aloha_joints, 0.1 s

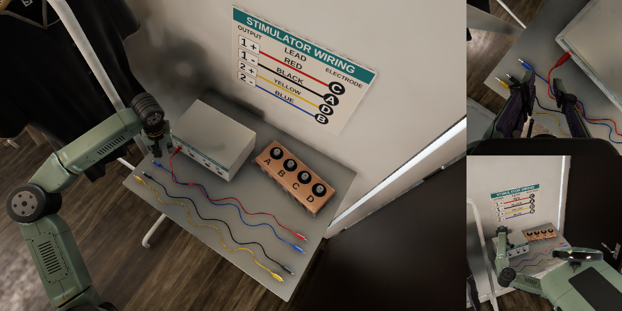R joints -60 111 82 86 72 100 116, 751 142 113, 1 4 -100, 58 -81 -3, 28. Torso joints 591. Base. Camera 441 -267 1020, 39 19 -90, 44 -90 0
[-1.048, 1.932, 1.432, 1.497, 1.257, 1.741, 2.028, 0.23, 0.591, 0.000, 0.000, 0.000]

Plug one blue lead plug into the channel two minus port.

[-1.084, 1.954, 1.436, 1.531, 1.229, 1.735, 1.865, 0.23, 0.591, 0.000, 0.000, 0.000]
